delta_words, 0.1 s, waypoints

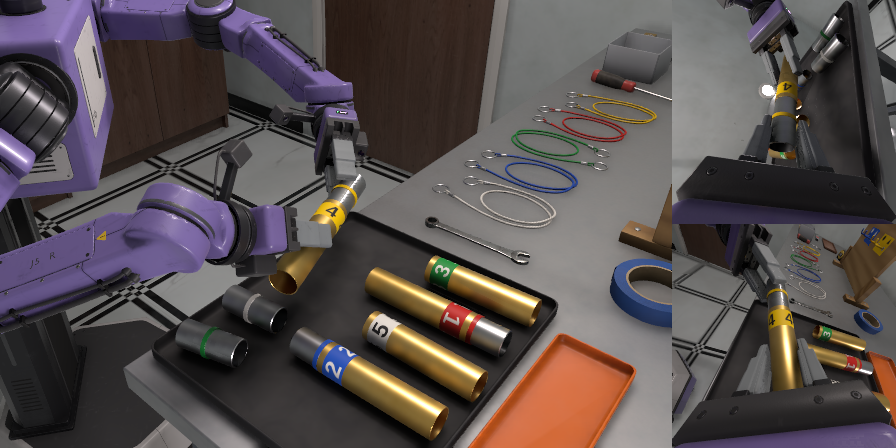R -37 449 631, 59 51 63, 80 -46 -38, 38. L 7 444 756, 9 18 -98, -22 96 16, 35. Camera 553, 0 56 83, 100 0 0

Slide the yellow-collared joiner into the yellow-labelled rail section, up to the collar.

R right 0 tipaway 0 close 10 L left 4 near 10 tipaway 0 close 10
